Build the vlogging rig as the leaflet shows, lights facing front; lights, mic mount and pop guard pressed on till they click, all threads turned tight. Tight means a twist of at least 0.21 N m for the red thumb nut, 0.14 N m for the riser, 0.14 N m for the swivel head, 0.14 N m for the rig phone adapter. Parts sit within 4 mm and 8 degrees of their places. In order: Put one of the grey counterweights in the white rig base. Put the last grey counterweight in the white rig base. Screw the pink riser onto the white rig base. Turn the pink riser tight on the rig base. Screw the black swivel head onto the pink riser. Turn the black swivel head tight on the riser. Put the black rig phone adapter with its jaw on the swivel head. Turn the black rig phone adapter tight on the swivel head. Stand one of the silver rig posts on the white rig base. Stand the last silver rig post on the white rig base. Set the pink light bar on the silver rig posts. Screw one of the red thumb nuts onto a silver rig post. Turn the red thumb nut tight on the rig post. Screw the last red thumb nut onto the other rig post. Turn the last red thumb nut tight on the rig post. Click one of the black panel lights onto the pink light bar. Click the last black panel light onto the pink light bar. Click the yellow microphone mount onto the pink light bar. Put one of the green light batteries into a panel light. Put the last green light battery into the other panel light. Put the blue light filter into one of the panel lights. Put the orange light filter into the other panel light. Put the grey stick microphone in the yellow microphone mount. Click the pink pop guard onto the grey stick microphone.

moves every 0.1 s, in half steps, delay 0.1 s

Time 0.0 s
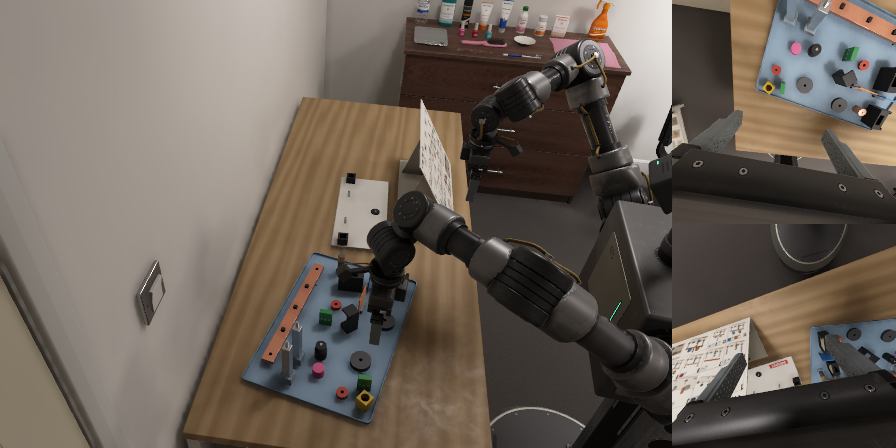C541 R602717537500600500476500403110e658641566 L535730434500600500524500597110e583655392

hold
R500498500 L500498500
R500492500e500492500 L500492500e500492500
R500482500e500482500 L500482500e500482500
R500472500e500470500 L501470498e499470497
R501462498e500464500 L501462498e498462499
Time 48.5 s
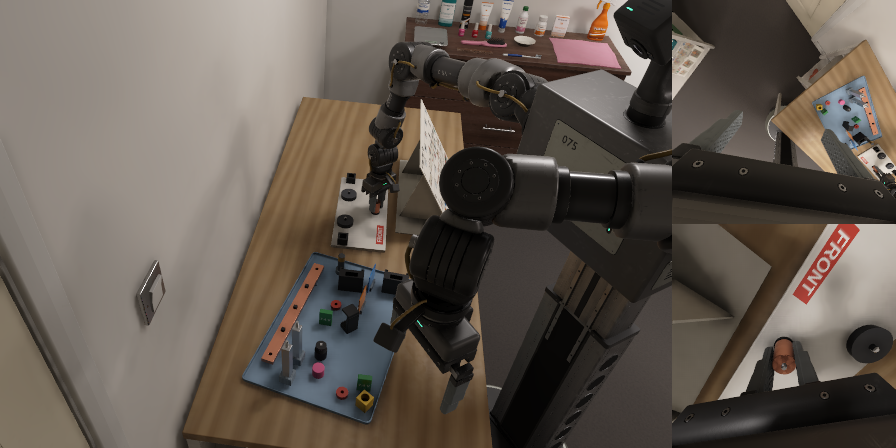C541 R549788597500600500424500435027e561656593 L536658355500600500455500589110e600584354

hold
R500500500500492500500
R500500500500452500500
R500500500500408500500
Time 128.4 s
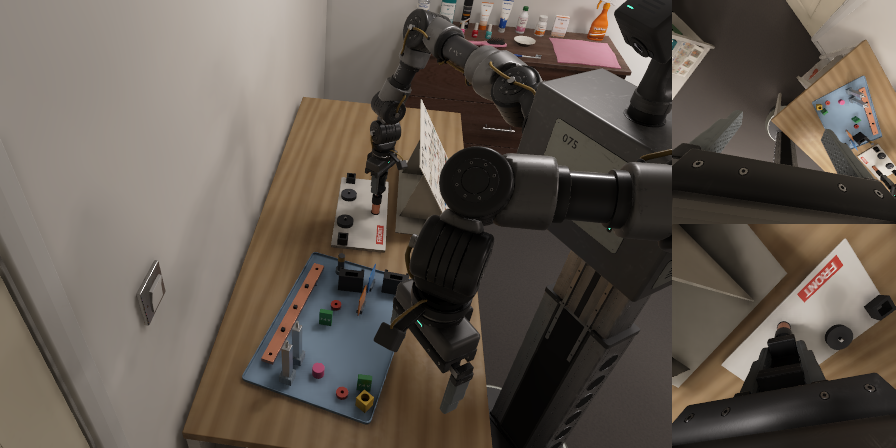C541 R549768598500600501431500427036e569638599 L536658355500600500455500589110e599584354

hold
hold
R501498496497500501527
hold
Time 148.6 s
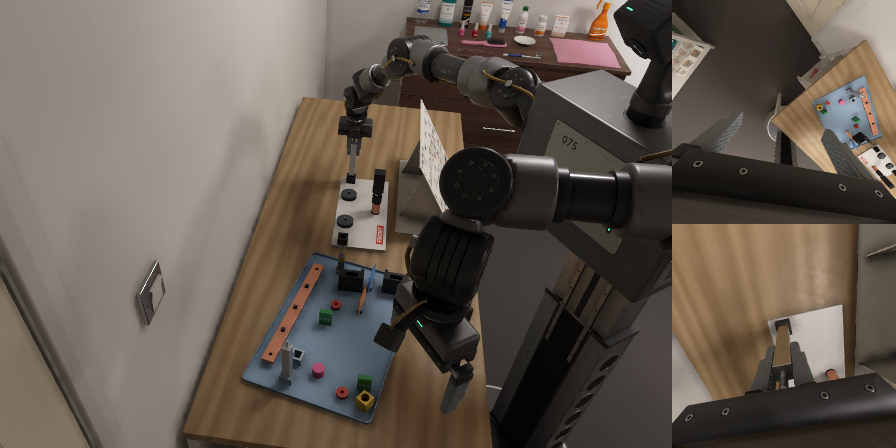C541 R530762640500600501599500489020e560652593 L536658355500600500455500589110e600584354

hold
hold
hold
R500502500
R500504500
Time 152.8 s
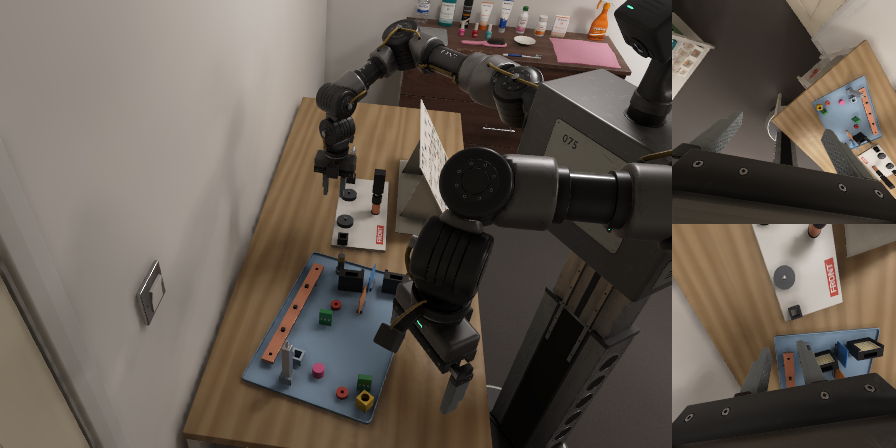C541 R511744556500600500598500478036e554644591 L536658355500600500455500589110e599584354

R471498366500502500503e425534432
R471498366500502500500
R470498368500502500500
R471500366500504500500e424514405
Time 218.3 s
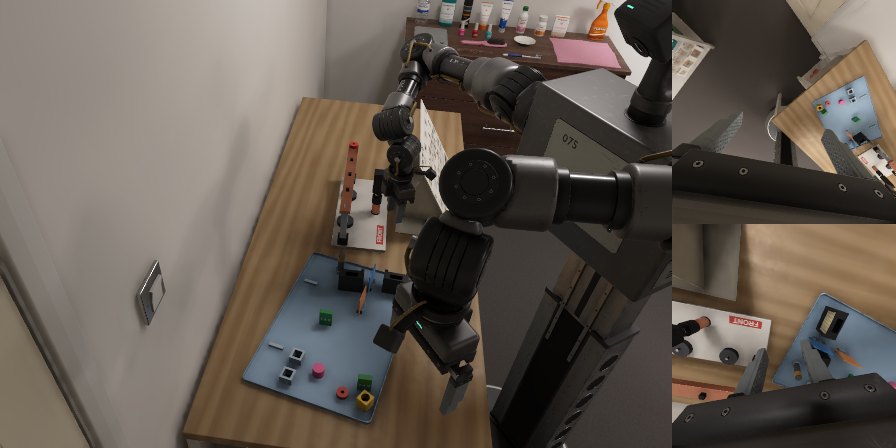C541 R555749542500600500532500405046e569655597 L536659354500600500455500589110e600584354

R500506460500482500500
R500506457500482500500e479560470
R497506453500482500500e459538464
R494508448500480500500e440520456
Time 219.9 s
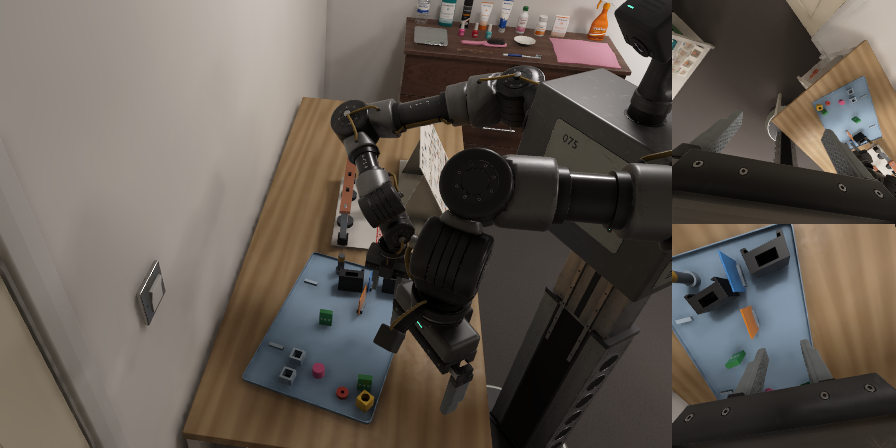C541 R544761479501600500595500469046e522673535 L536658354500600500455500589110e600584354

R451530374499434502500e491508382
R445532376500432500500e498506384
R442534378500428500500e505502383
R439536381497424501500e511500385
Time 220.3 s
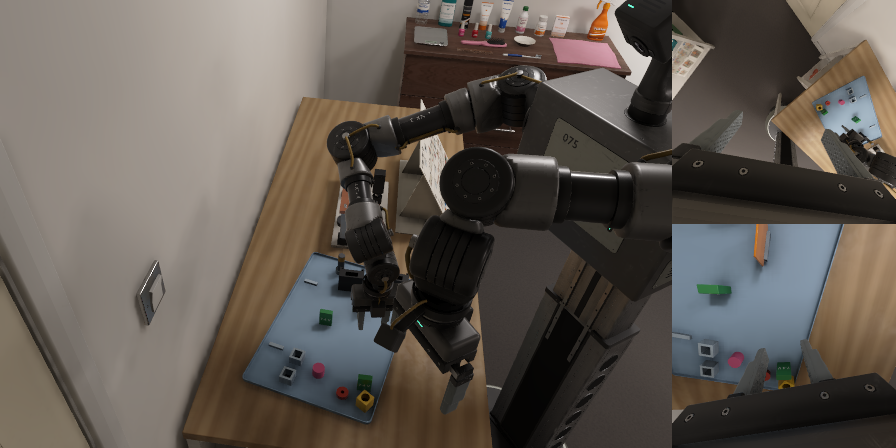C541 R534767455501600501599499513046e519673511 L536658355500600500455500589110e600584354

R443536391497418501500
R447536403499416502500
R457536424499414502500
R467536445499422502500
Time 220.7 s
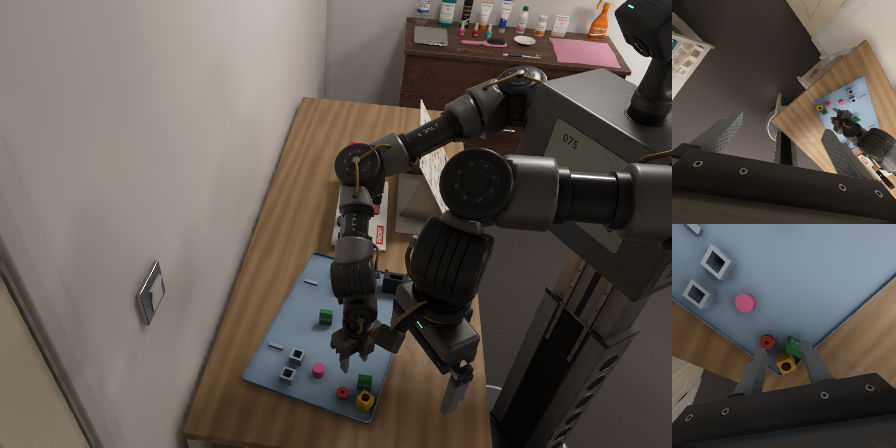C541 R523774434500600501577499563046e523672488 L536658354500600500455500589110e600584354

R479544470499444502500
R490550486499468502500
R497548498
R500538500
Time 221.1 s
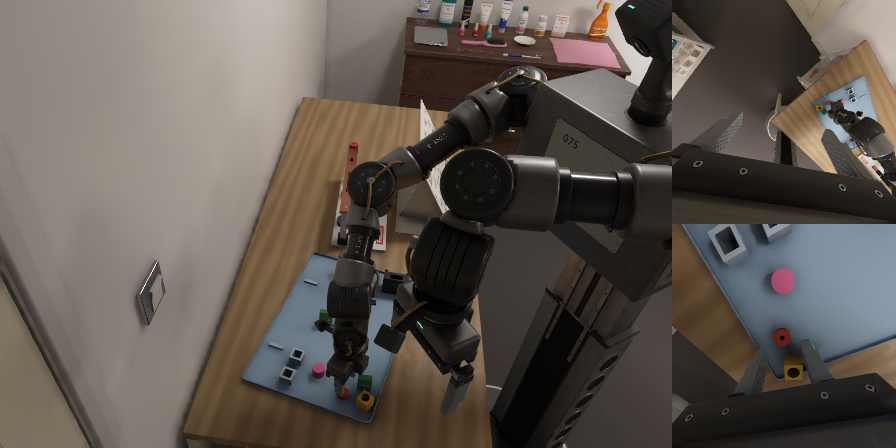C541 R519783428500600500551500586046e528675476 L536658354500600500455500589110e600584354

R500524500500500500500
R502512501
R500504500
hold
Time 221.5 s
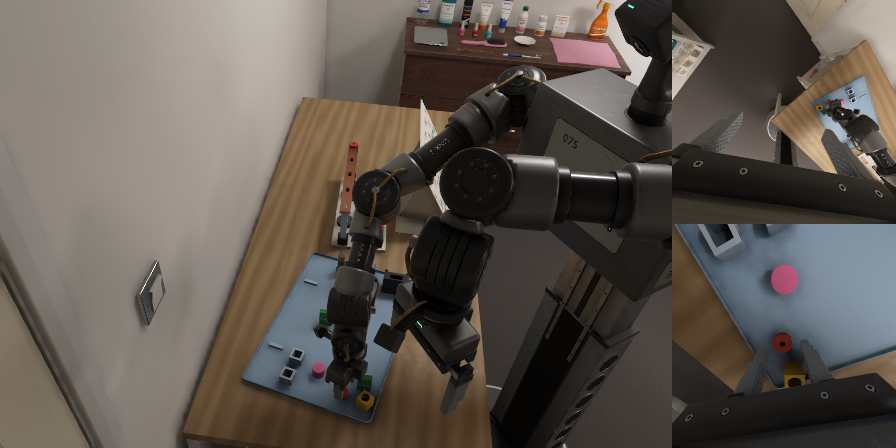C541 R519787428500600500551500586046e531679474 L536658354500600500455500589110e599584354

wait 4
R499500502
hold
hold
hold
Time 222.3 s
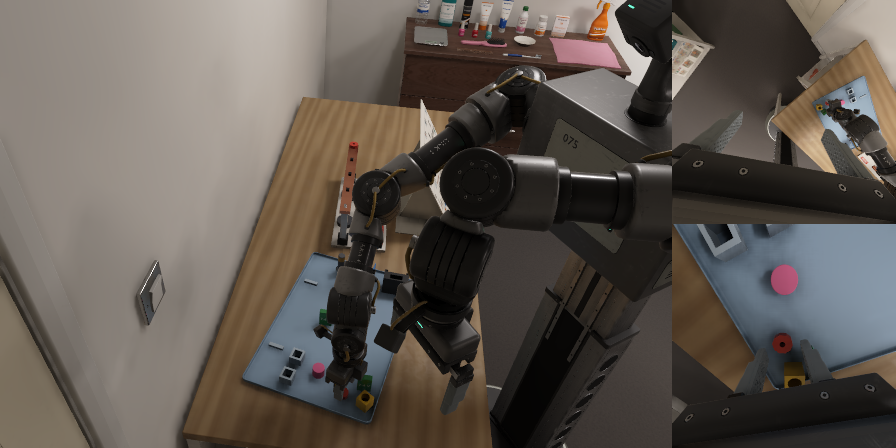C541 R519787428500600500551500586046e531679474 L536658354500600500455500589110e599584354

R496516502500496500500
R493530503500492500500
R496534502
R497524501
R500512500
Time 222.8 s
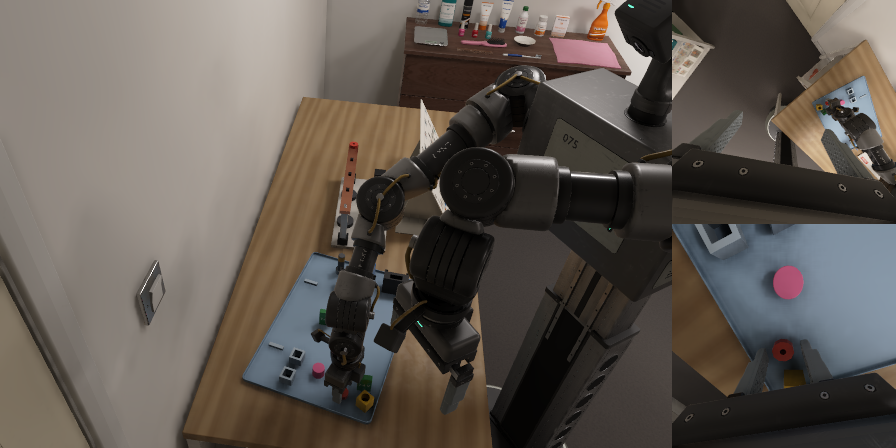C541 R518791428500600500548500588046e534682472 L536658354500600500455500589110e600584354

hold
hold
R500500500500500500471
hold
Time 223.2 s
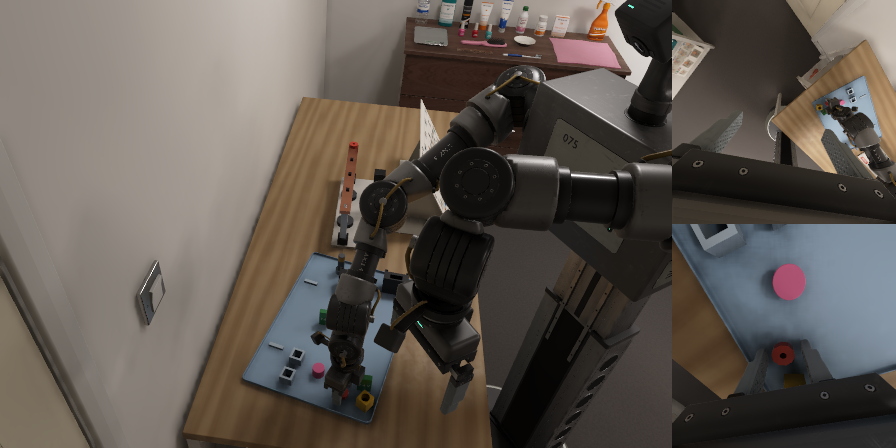C541 R518793428500600500548500588046e535683471 L536658354500600500455500589110e599584354

hold
hold
hold
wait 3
R500476500
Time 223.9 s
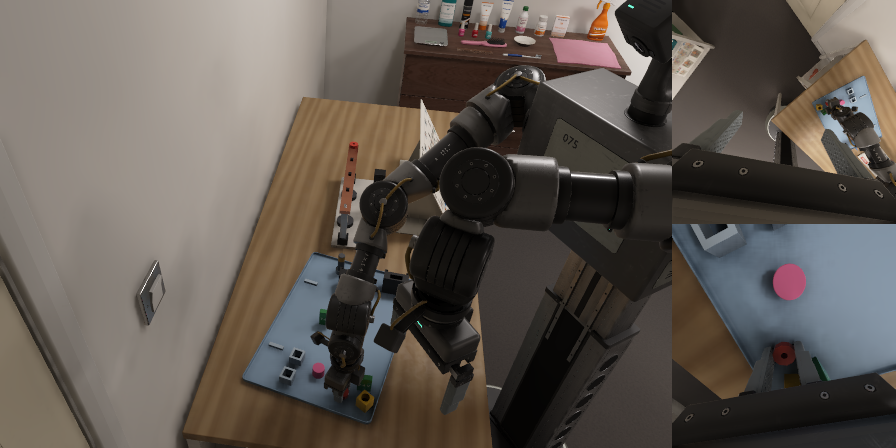C541 R518793428500600500548500588029e535683471 L536658354500600500455500589110e599584354

R501452506500494500500
R501432532500474500500e442438553
R502428563500450500500e432426578
R502430595498440499500e431424598
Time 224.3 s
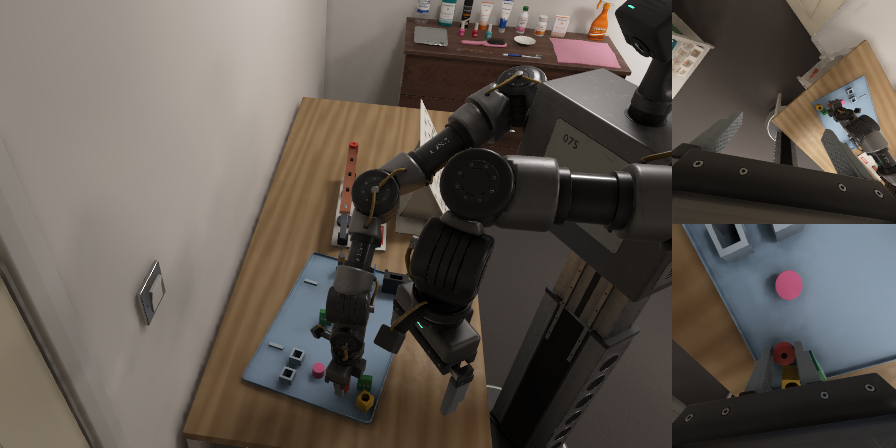C541 R518786430500600500542500591029e529677476 L536658354500600500455500589110e599584354

R505438613499444497500
R504446625501450498500
R503450626501454498500
R506454626501458498500
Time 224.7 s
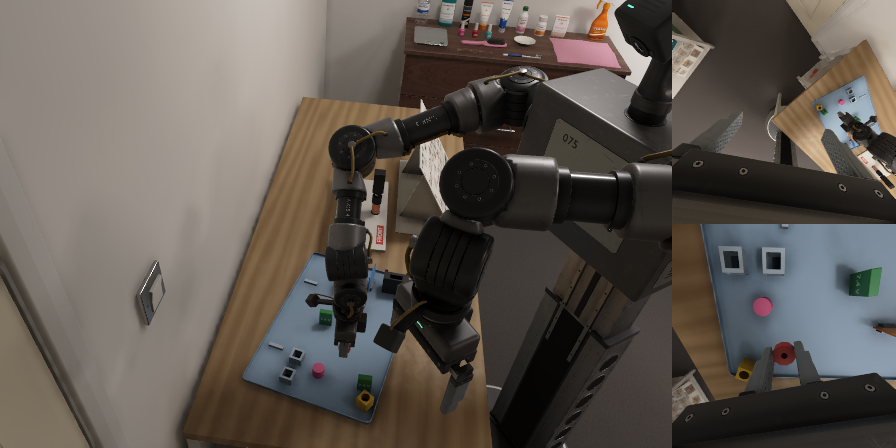C541 R518773450499600500506500600029e517663497 L536658355500600500455500589110e599584354

R506458626501462498500e489462627
R505460628501464498500e499466629
R505462628501464498500e510470631
R505462628500464500500e523474637
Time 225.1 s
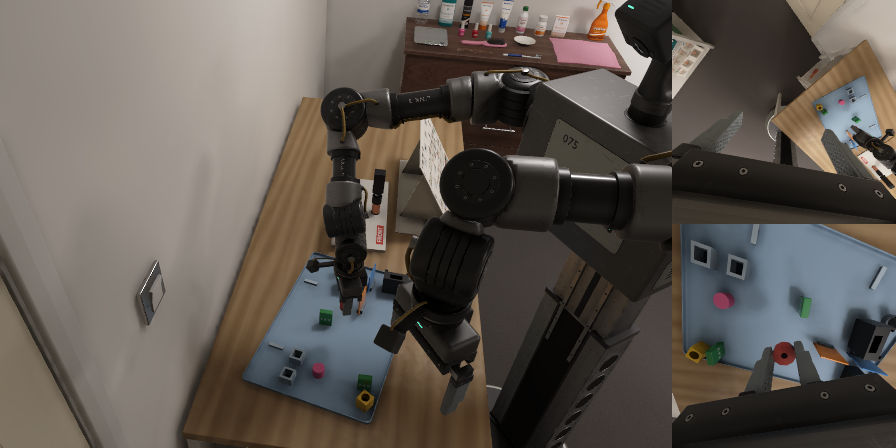C541 R519765475500600500479500598029e514654521 L536658354500600500455500589110e599584354

R506466629500464500500
R504466629500466500500
R505468628500466500500e552474628
R505468628501464498500e564478628
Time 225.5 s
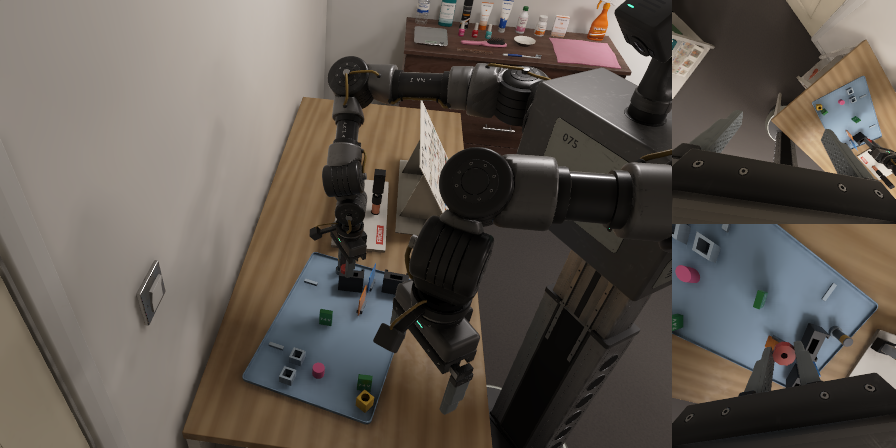C541 R520757500500600500456500590029e520649548 L536658355500600500455500589110e599584354

R504470629500464500500e575478623
R503470631500462500500e581476613
R507474631500460500500
R505476630502458501500
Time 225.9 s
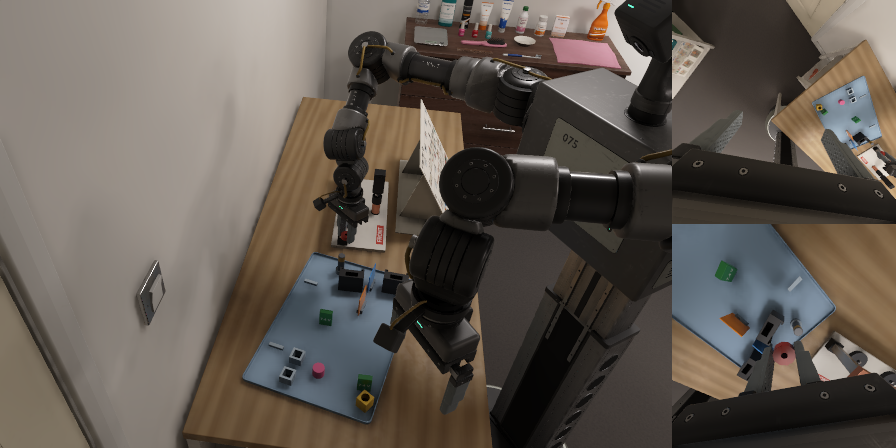C541 R521751525500600499436501577029e534644572 L536658355500600500455500589110e599584354

R506478629502454501500
R505484628502446501500
R504492618501442498500
R502504588501444498500
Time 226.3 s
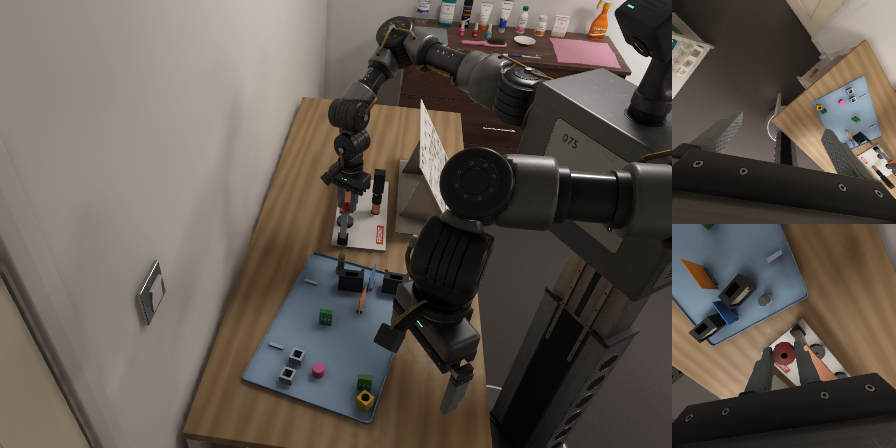C541 R522747551500600500415500553029e552641590 L536658355500600500455500589110e599584354

R501514553500454500500
R500520526502472501500
R498518513502488501500
R499514504
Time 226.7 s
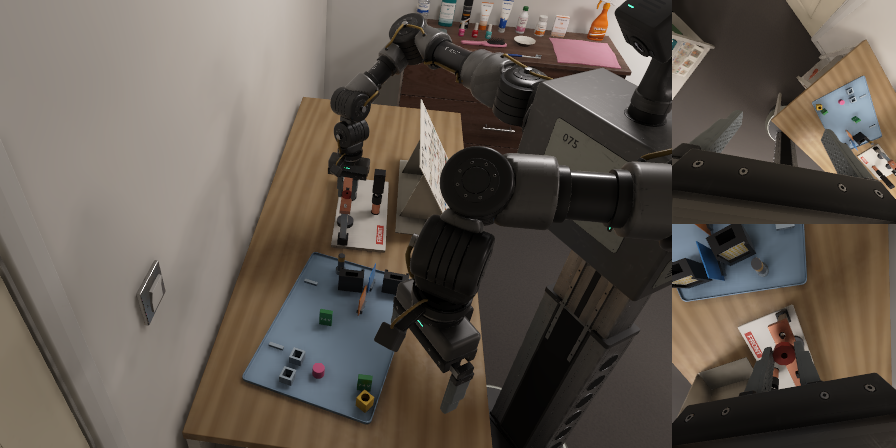C541 R522749564500600500403500525029e559641594 L536658355500600500455500589110e600584354

R502508501
hold
R500500500
hold
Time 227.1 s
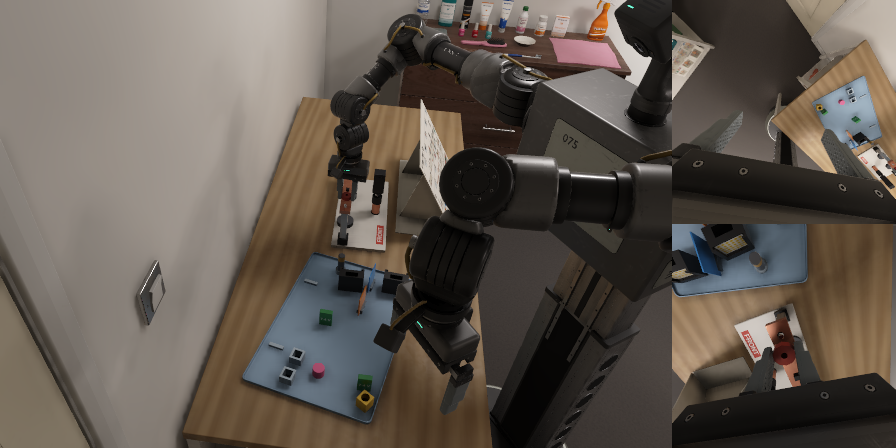C541 R522751564500600500403500524029e558642594 L536658355500600500455500589110e600584354

hold
R497502486
R497504476
R497504476
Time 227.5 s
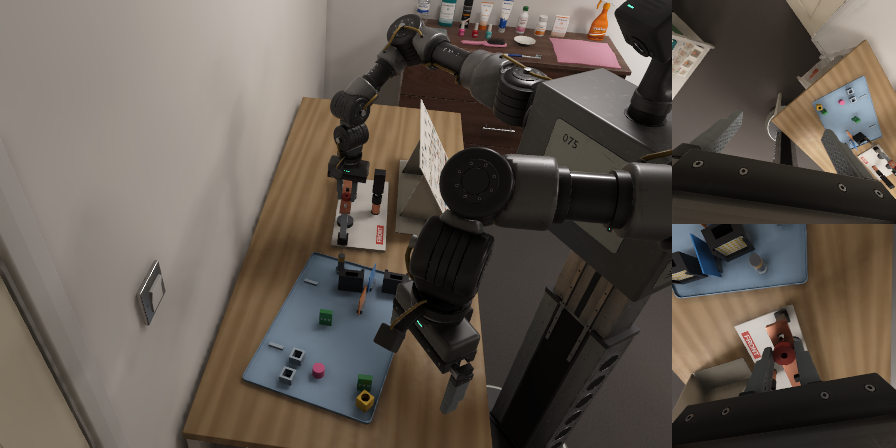C541 R522751563500600500403500524029e558642593 L536658355500600500455500589110e599584354

R498502484
R498500492
hold
hold
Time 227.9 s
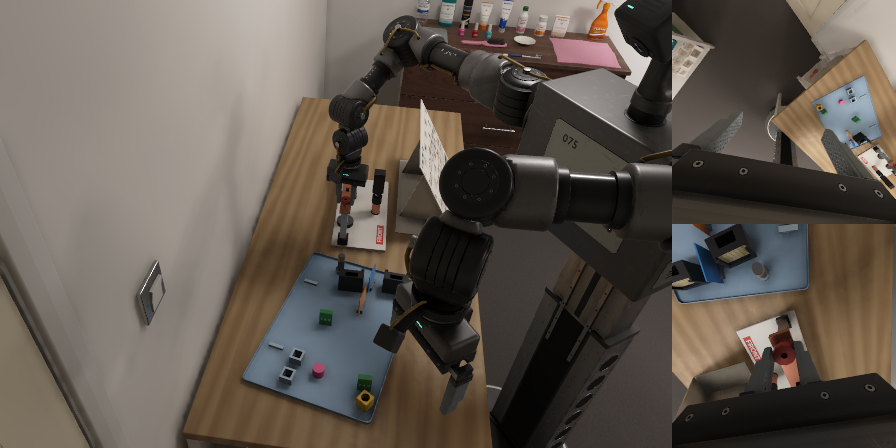C541 R521752560500600500403500524029e555642592 L536658354500600500455500589110e599584354

hold
R502502501
R502504501
R503506499
R501508498
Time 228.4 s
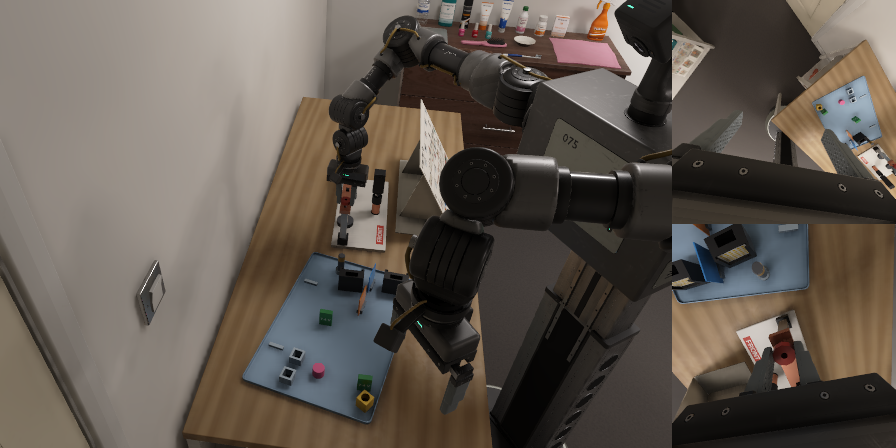C541 R521752560500600500403500524029e555642592 L536658355500600500455500589110e599584354

R500508500
R500508500
R500506500
R500500500
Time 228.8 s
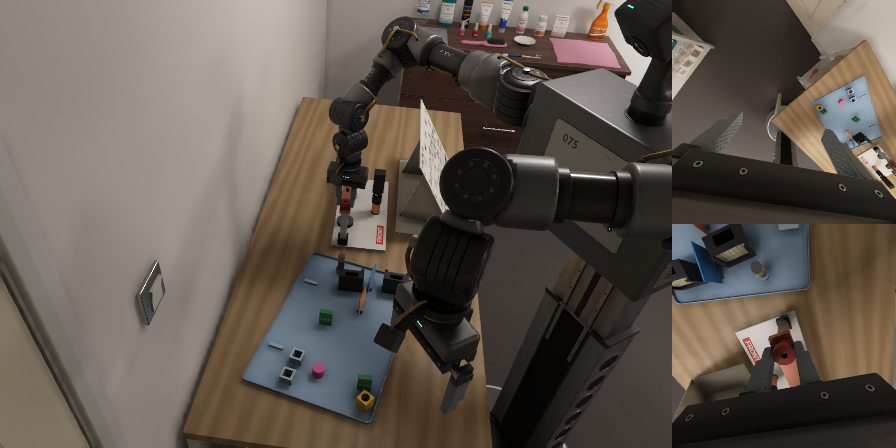C541 R521754560500600500403500524029e554643591 L536658354500600500455500589110e599584354

hold
R500500500
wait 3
R500500500500508500500
R500500500500546500500
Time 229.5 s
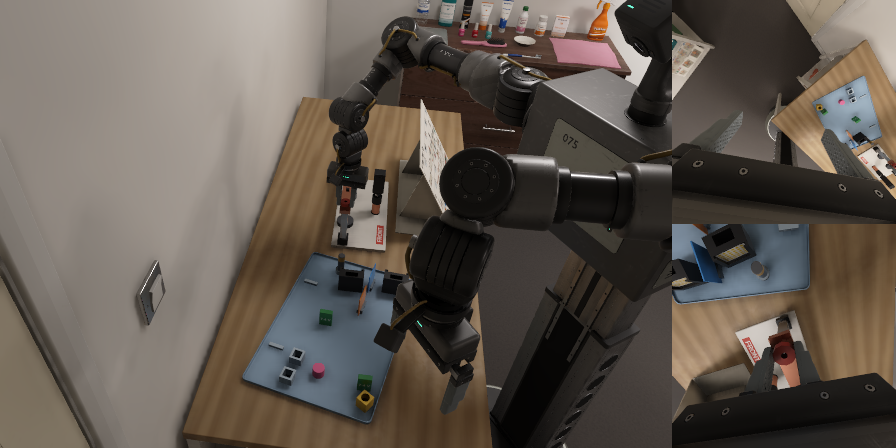C541 R521754560500600500403500524029e554643591 L536658355500600500455500589110e599584354

R500500500500590500500
R500500500500618500500
R500500500498624499500
R502500501498626499500
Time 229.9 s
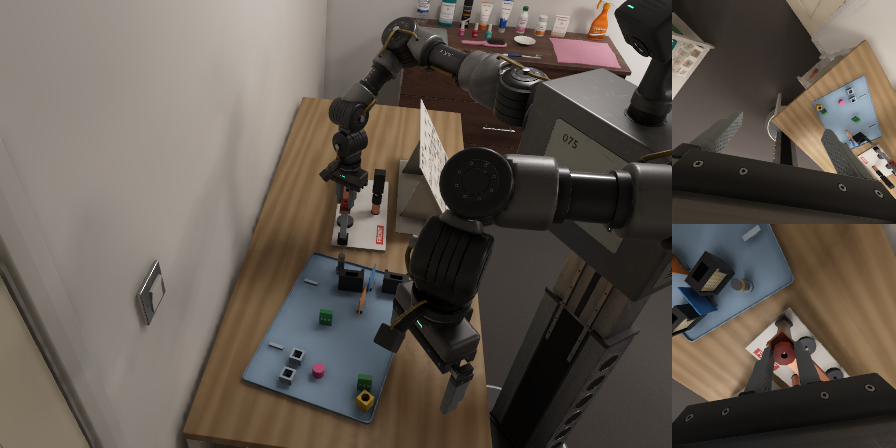C541 R521754560500600500426500567029e554643591 L536658355500600500455500589110e599584354

R502500501500626500500
R503500499500626500500
R501500498499626497500
R501500498498626499500
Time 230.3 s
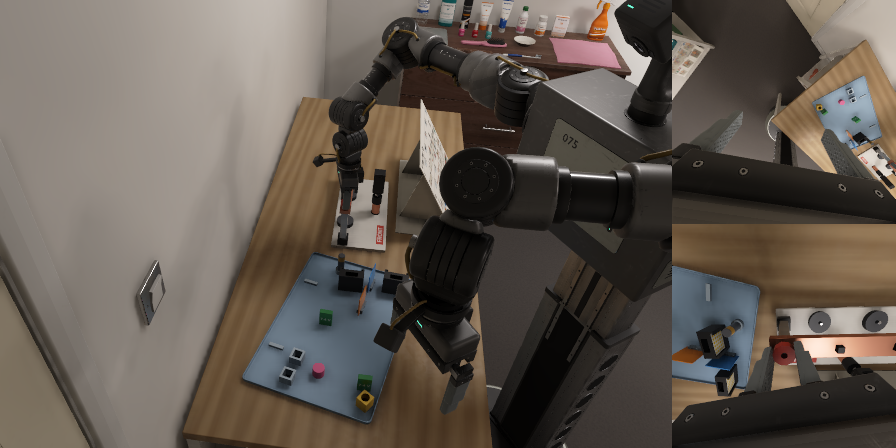C541 R521754561500600500501500600029e555643591 L536658355500600500455500589110e599584354

R501500498498626499500
R503500499500626500500
R501500498500626500500
R501500498500626500500
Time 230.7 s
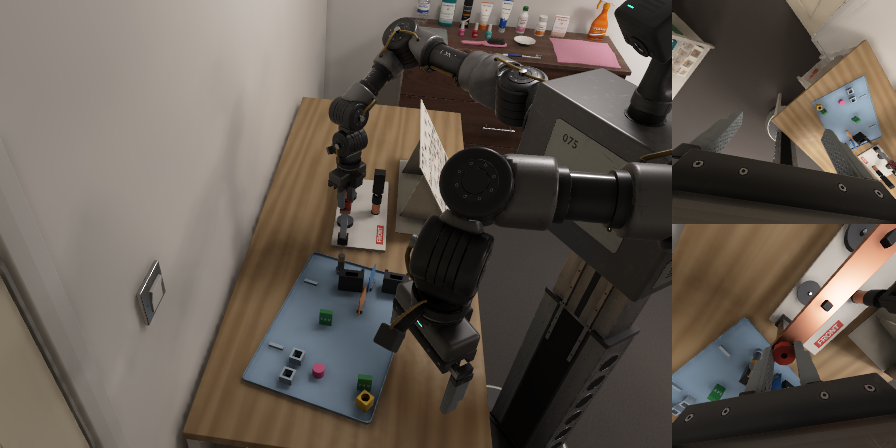C541 R521754561500600500576500565029e555643591 L536658355500600500455500589110e599584354

R500500500498626499500
R500500500498626499500
R501500498498626499500
R501500498500624500500
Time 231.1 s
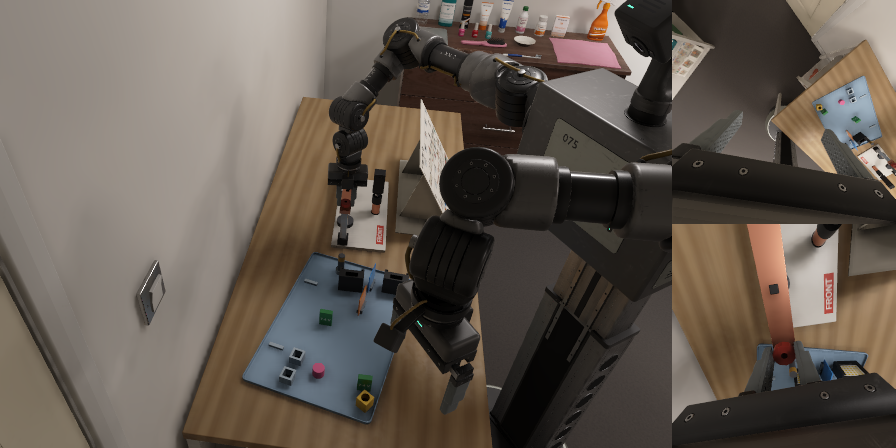C541 R521754561500600500599500486029e555644592 L536658355500600500455500589110e599584354

R501500498500626500500e496496499
R501500498498626499500
R501500498498626499500
R501500498499624497500
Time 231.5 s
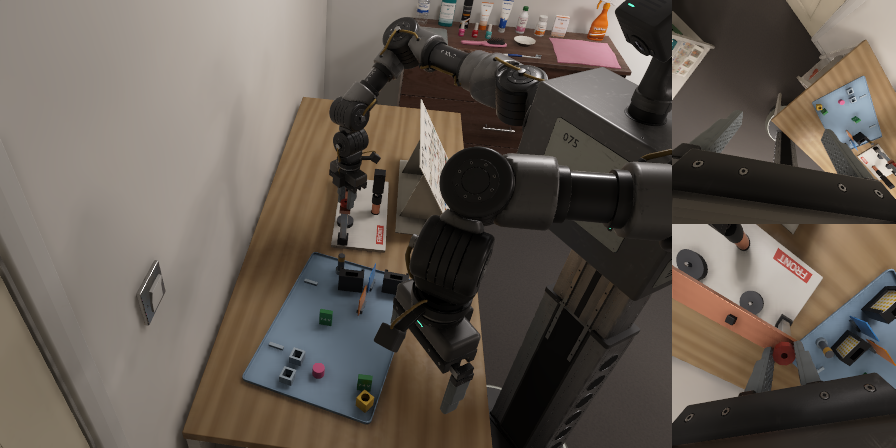C541 R521754561500600500555500416029e555643591 L536658355500600500455500589110e599583353

R501500498498626499500
R501500498498628499500
R501500498500618500500
R499500497498578499500
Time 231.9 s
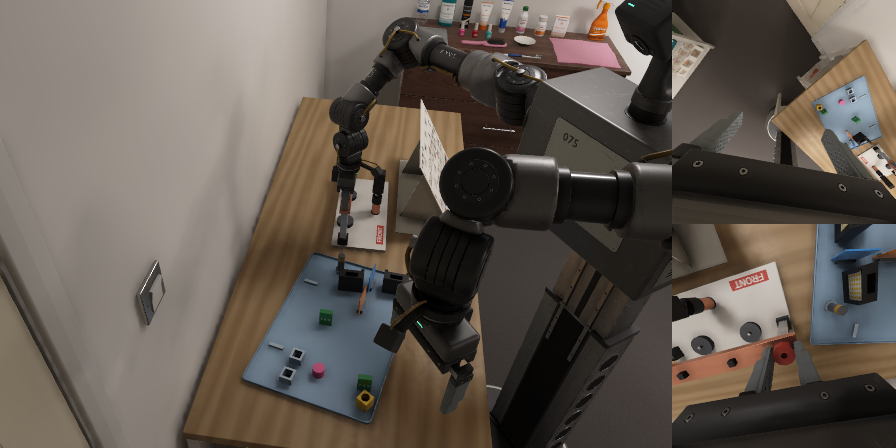C541 R521754560500600500473500404029e555643591 L536658355500600500455500589110e599583353

hold
hold
R501500498500500500500
hold
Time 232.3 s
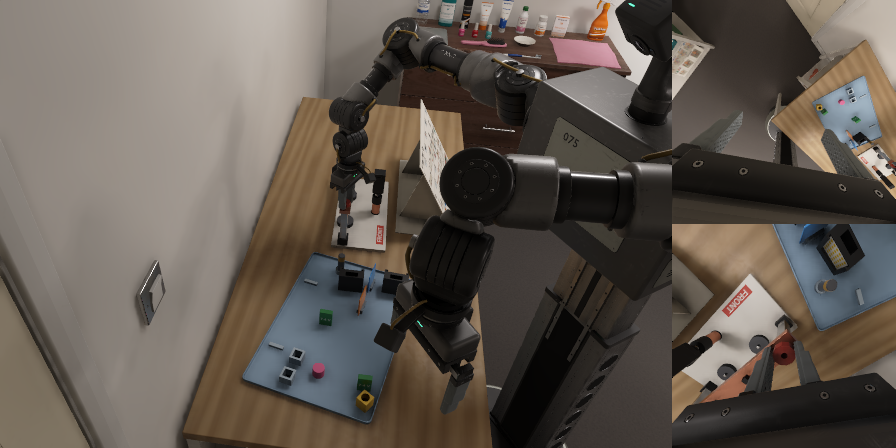C541 R521754560500600500443500418029e555643591 L536658355500600500455500589110e599583353

hold
R500500500500500500510
hold
hold
hold
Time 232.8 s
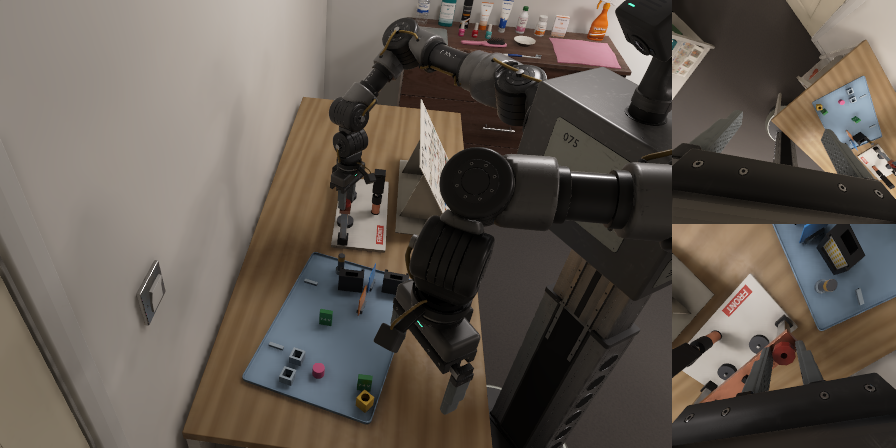C541 R521754560500600500442500418038e555643591 L536658355500600500455500589110e599583353

hold
hold
R500500500500474500500
R500500500500428500500
R500498500500390500500
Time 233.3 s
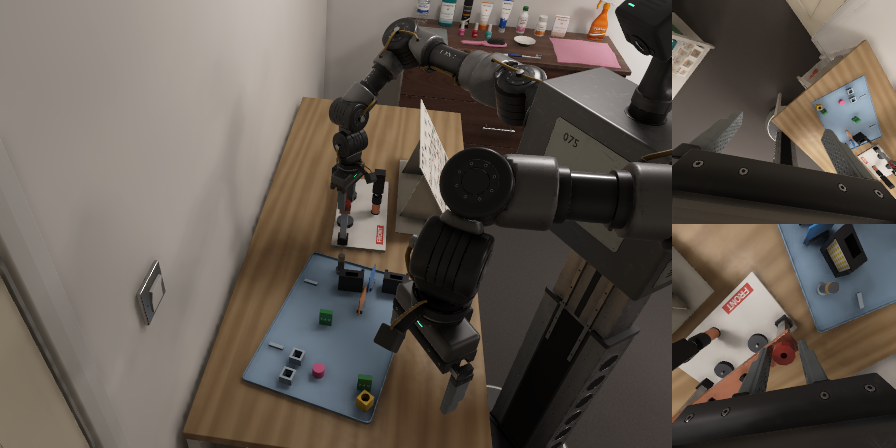C541 R521754560500600500452500412039e555644591 L536658355500600500455500589110e599583353

R500498500500376500500
R500498500500372500500
R500500500500372500500
R500500500500372500500
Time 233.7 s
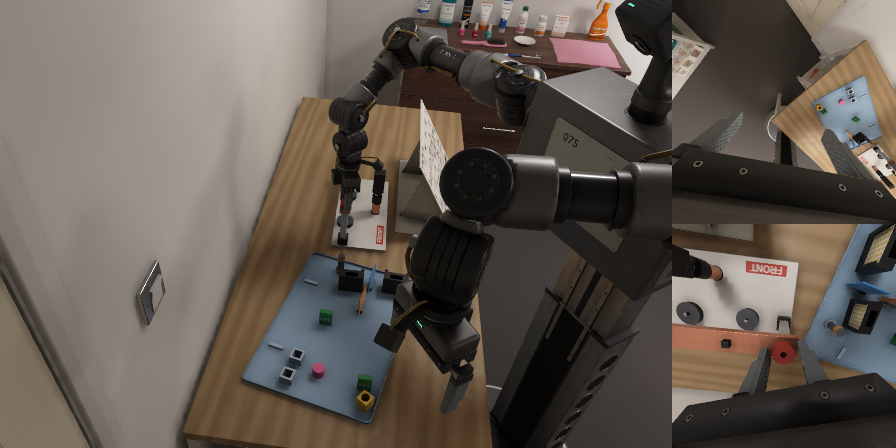C541 R521754560500600500532500405039e555644591 L536658355500600500455500589110e599583353

R500500500500370500500
R501500498500372500500
R501500498500372500500
R500500500500372500500
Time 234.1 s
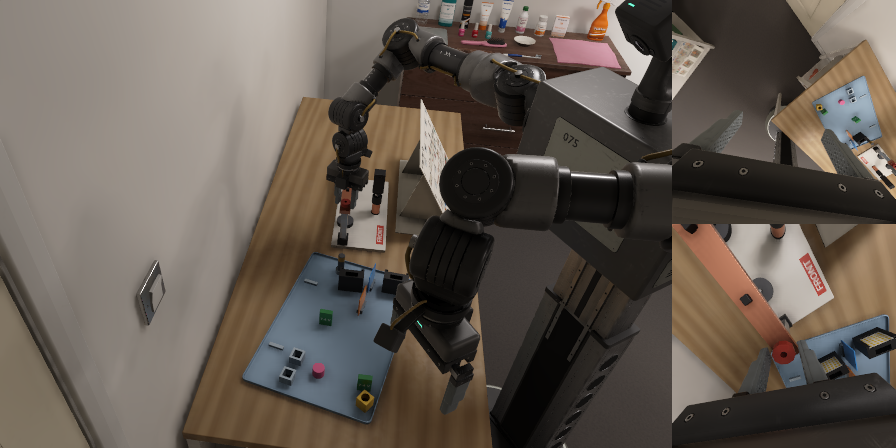C541 R521754560500600500593500464039e555644591 L536658355500600500455500589110e599583353

R500498500499370502500
R500498500499370502500
R502500501500372500500
R500500500502372501500
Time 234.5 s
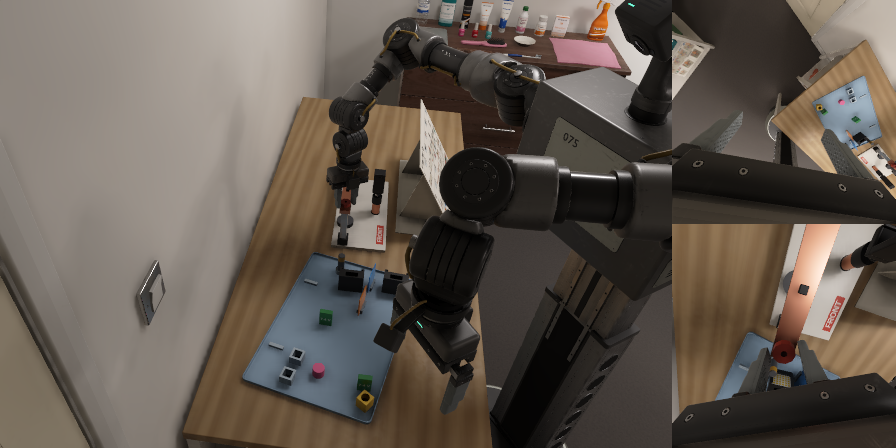C541 R521754560500600500588500548039e555644592 L536658355500600500455500589110e599583353

R500500500500372500500
R500500500500372500500
R500500500500372500500
R500500500500372500500
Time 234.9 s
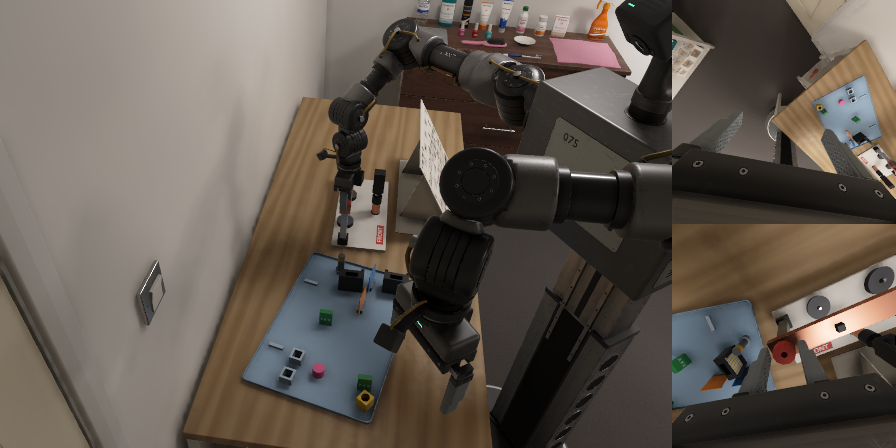C541 R521754560500600500520500598039e555644591 L536658355500600500455500589110e599583353

R500498500500372500500e497494501
R500498500500372500500
R501500498499372502500
R503502499500372500500
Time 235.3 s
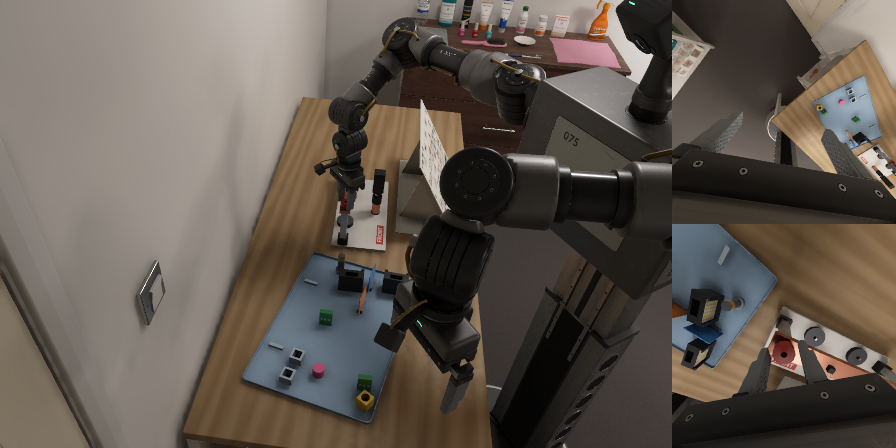C541 R521754560500600500438500578039e555643591 L536658355500600500455500589110e599583353

R500500500500372500500
R500498500500370500500
R500498500500372500500
R500500500500398500478
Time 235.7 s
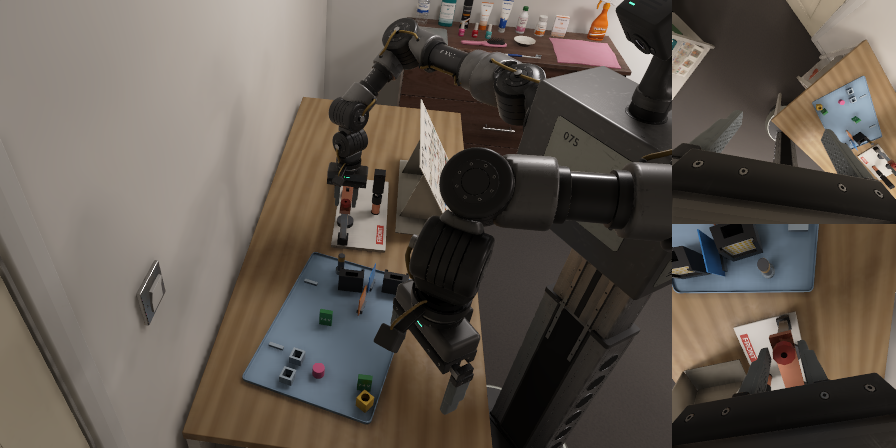C541 R521754560500600500400500503039e555644591 L536658355500600500455500589110e599583353

R500500500500444500500
hold
hold
hold
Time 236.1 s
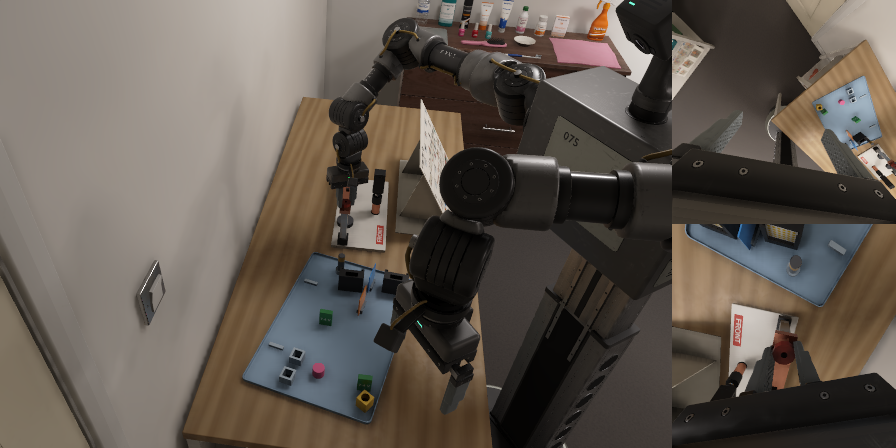C541 R521754560500600500405500468027e555644591 L536658355500600500455500589110e599583353

hold
R500500500500526500500
R500500500500572500500
R500500500500610500500
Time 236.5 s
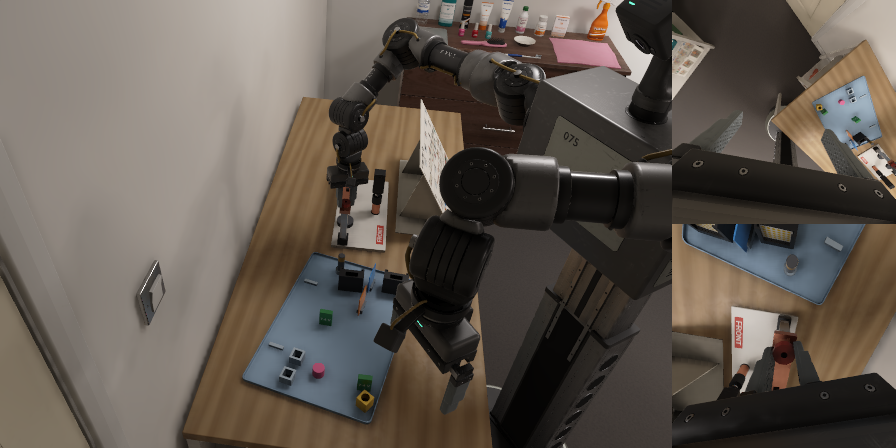C541 R521754560500600500402500479027e555644591 L536658355500600500455500589110e599583353

R501500498500626500500
R501500498500630500500
R501500498500630500500
R500500500500630500500
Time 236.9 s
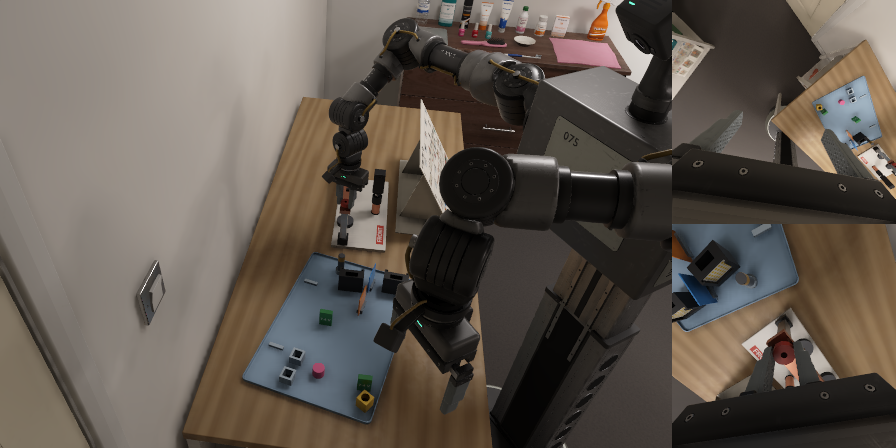C541 R521754560500600500419500558027e555644591 L536658355500600500455500589110e599583353

R500500500500630500500
R501500498500628500500
R501500498500630500500e499498502
R501500498500628500500
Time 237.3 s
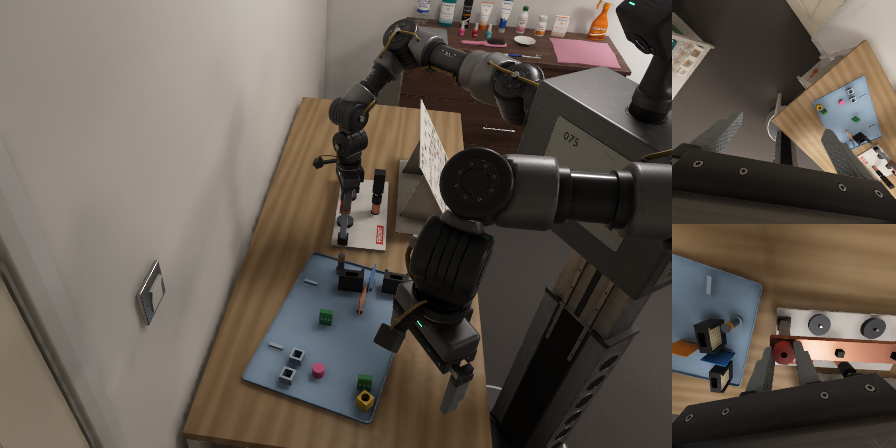C541 R521754560500600500493500600027e555644591 L536658355500600500455500589110e599583353

R501500498498628499500
R501500498498630499500
R501500498500630500500
R501500498500628500500
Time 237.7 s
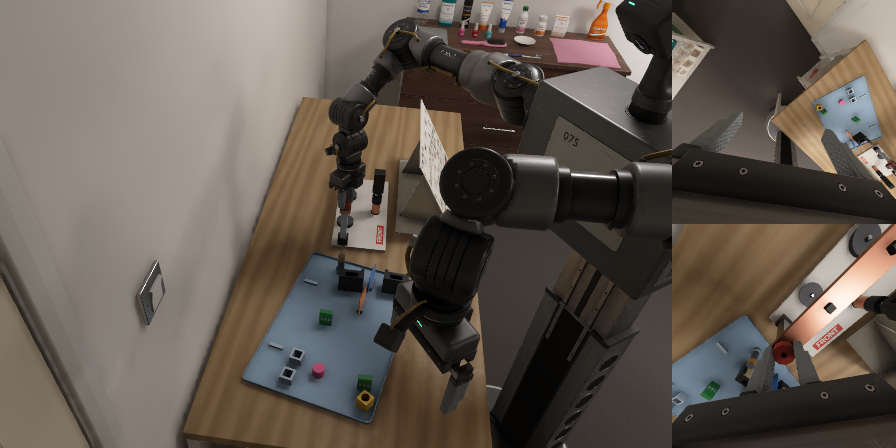C541 R521754560500600500572500569027e555644591 L536658355500600500455500589110e599583353

R500500500500628500500
R500500500500630500500e499496502
R500500500500630500500
R501500498500628500500
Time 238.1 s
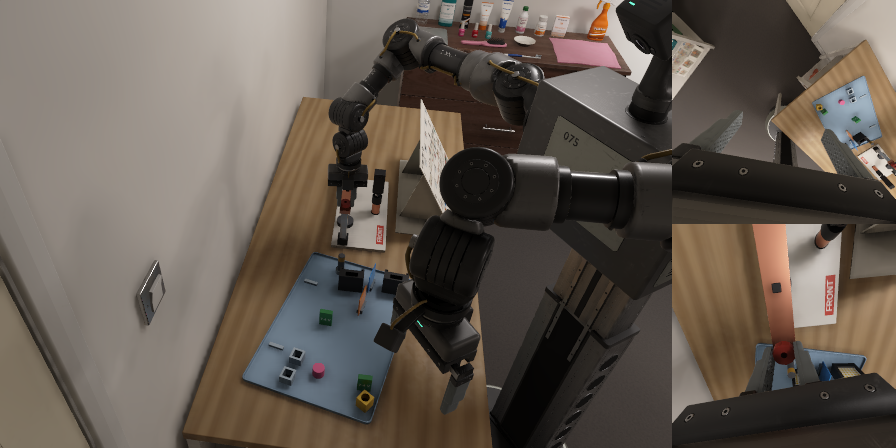C541 R521754560500600500599500490027e555644591 L536658355500600500455500589110e599583353

R501500498500630500500
R500500500500628500500
R500500500498628499500
R500500500499630502500
